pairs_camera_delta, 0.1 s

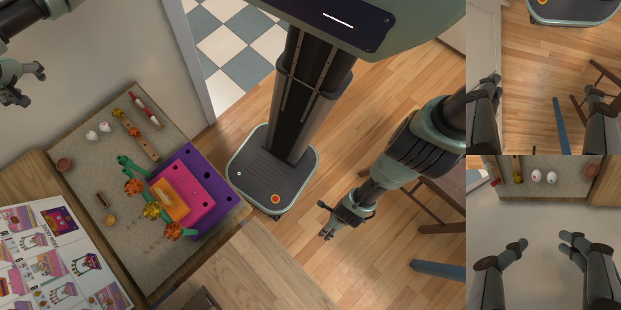R -514 -175 629, -22 -7 97, -71 70 -11, 48, tips 0 -33 146, 12 32 146, -12 32 147. L 374 238 915, 19 34 92, 60 -79 17, 126, tips 0 75 145, 12 -74 147, -12 -74 147. Base. Camera 1592, -7 -30 -95

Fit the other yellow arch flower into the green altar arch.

R: position x=+26 y=+3 z=+49 rotation rx=+2.0 ry=+1.8 rz=+11.9 grip=-1 thumb thumb_x=+0 thumb_y=+0 thumb_z=+0 index index_x=+0 index_y=+0 index_z=+0 middle middle_x=+0 middle_y=+0 middle_z=+0 | L: position x=+0 y=+0 z=+0 rotation rx=+0.0 ry=-0.1 rz=+0.0 | base forward=+0 left=+0 turn_left=+0.0
